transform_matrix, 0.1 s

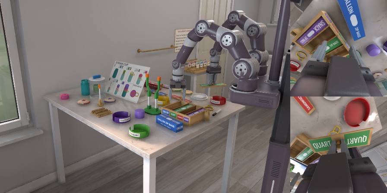R 355 -302 1068, 1 1 -100, -70 -72 -1, 17. L 461 91 1040, 0 -1 -100, 87 48 -1, 74. Base. Camera -141 1496 1555, 49 -82 -32, -86 -51 0
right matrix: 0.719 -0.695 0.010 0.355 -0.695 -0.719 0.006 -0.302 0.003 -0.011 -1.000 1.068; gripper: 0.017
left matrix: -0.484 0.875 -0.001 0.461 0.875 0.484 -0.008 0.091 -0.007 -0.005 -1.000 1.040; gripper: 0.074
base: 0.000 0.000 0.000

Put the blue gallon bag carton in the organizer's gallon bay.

right matrix: 0.719 -0.695 0.010 0.355 -0.695 -0.719 0.005 -0.302 0.004 -0.010 -1.000 1.068; gripper: 0.011
left matrix: -0.615 0.788 -0.011 0.462 0.789 0.615 0.000 0.112 0.007 -0.009 -1.000 1.029
